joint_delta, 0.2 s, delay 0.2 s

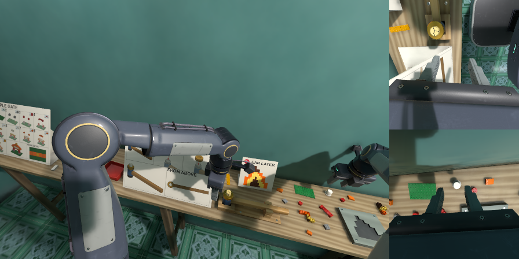R joints 15 42 -16 62 -1 55 -27, 605 -459 89, 26 0 -97, 0 -100 0, 40. L joints -15 30 25 99 -30 70 -43, 404 27 158, -1 0 -100, -99 11 1, 56. Torso joints 452. Base. Camera 58 20 681, 77 20 -60, 25 -97 0

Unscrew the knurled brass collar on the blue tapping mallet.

R499498500503499498501500 L474596504383470532427500 B500500500
